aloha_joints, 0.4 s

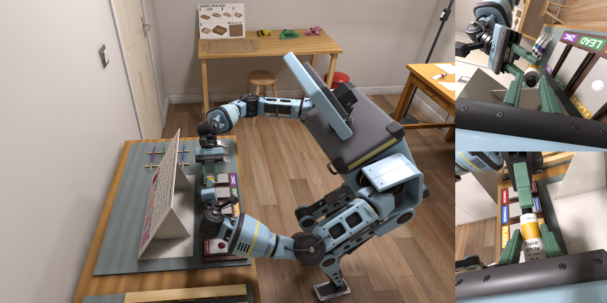R joints 125 29 -82 77 -60 56 -43, 642 -18 142, 10 78 -61, 99 -13 0, 33. L joints 104 20 -48 58 -53 76 -153, 650 33 151, -13 -97 -21, -12 23 -97, 28. Torso joints 258. Base. Camera 736 840 972, -15 -77 -63, -98 20 -1
[1.818, 0.342, -0.841, 1.009, -0.932, 1.335, -2.665, 0.26, 2.178, 0.505, -1.423, 1.346, -1.043, 0.972, -0.750, 0.30, 0.258, 0.000, 0.000, 0.000]

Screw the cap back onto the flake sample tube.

[1.832, 0.381, -0.820, 0.983, -0.915, 1.394, -2.678, 0.26, 2.232, 0.610, -1.518, 1.516, -1.164, 0.832, -0.494, 0.29, 0.258, 0.000, 0.000, 0.000]
